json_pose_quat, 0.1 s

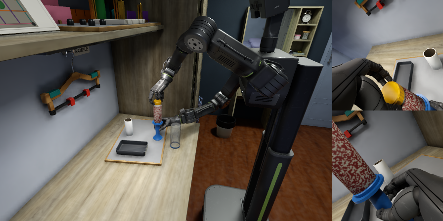R 541 94 77, 40 88 -26, 91 -42 0, 18, tips 12 22 105, 19 52 106, 6 53 105, -9 36 47, -18 35 43. L 542 100 245, 0 0 -100, -62 -79 0, 42, tips 12 -11 105, 20 -65 105, 5 -65 106, -8 -35 48, -18 -35 43. Base. Camera 292 941 634, 21 -87 -45, -97 -23 1
{"right": {"position": [0.541, 0.094, 0.077], "rotation": [0.329, -0.669, -0.427, -0.512], "gripper": 0.018, "thumb": [0.012, 0.022, 0.105], "index": [0.019, 0.052, 0.106], "middle": [0.006, 0.053, 0.105], "ring": [-0.009, 0.036, 0.047], "little": [-0.018, 0.035, 0.043]}, "left": {"position": [0.542, 0.100, 0.245], "rotation": [0.001, -0.945, 0.326, 0.001], "gripper": 0.042, "thumb": [0.012, -0.011, 0.105], "index": [0.020, -0.065, 0.105], "middle": [0.005, -0.065, 0.106], "ring": [-0.008, -0.035, 0.048], "little": [-0.018, -0.035, 0.043]}, "base": [0.000, 0.000, 0.000]}

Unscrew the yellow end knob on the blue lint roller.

{"right": {"position": [0.541, 0.094, 0.075], "rotation": [0.326, -0.669, -0.428, -0.512], "gripper": 0.003, "thumb": [0.009, 0.050, 0.094], "index": [0.017, 0.036, 0.100], "middle": [0.005, 0.040, 0.099], "little": [-0.018, 0.035, 0.042]}, "left": {"position": [0.540, 0.099, 0.244], "rotation": [-0.002, -0.810, 0.586, 0.002], "gripper": 0.050, "thumb": [0.012, -0.007, 0.105], "index": [0.020, -0.070, 0.105], "middle": [0.005, -0.070, 0.106], "ring": [-0.008, -0.034, 0.050], "little": [-0.018, -0.034, 0.047]}}
